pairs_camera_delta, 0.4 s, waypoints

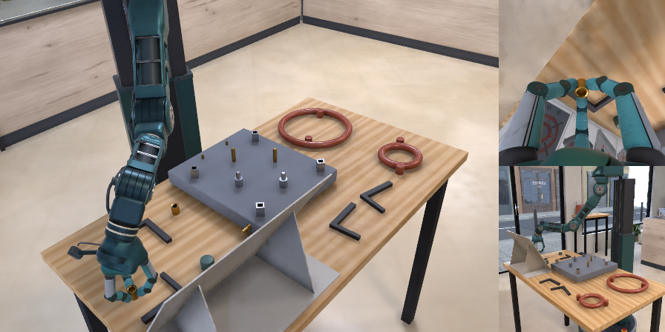R -246 264 967, 4 81 59, 50 -53 69, 15, tips 0 -16 150, 14 8 150, -13 8 150. Base. Camera 809, -5 -82 -57

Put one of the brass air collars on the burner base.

position x=+112 y=-46 z=+23 rotation rx=+0.4 ry=-8.7 rz=-3.5 grip=-4 thumb thumb_x=+0 thumb_y=+23 thumb_z=-14 index index_x=-29 index_y=-17 index_z=-22 middle middle_x=+28 middle_y=-16 middle_z=-22 | base forward=+0 left=+0 turn_left=+0.0
